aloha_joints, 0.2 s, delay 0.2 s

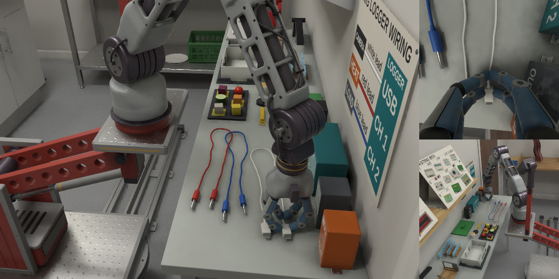R joints 41 37 108 3 36 -52, 694 -341 15, 0 4 -100, 99 16 0, 0, tips 18 -3 146, 18 6 147, -18 13 145, -18 -14 145. Torso joints 382. Base. Camera 624 -989 644, -11 83 -55, 99 12 -2
[0.717, 0.654, 1.891, 0.048, 0.628, -0.914, 0.00, 0.018, -0.003, 0.146, 0.018, 0.006, 0.147, -0.018, 0.013, 0.145, -0.018, -0.014, 0.145, 0.382, 0.000, 0.000, 0.000]

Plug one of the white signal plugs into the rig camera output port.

[0.678, 0.549, 1.944, 0.043, 0.680, -0.920, 0.00, 0.018, 0.028, 0.125, 0.018, -0.038, 0.111, -0.018, -0.028, 0.118, -0.018, 0.027, 0.118, 0.382, 0.000, 0.000, 0.000]
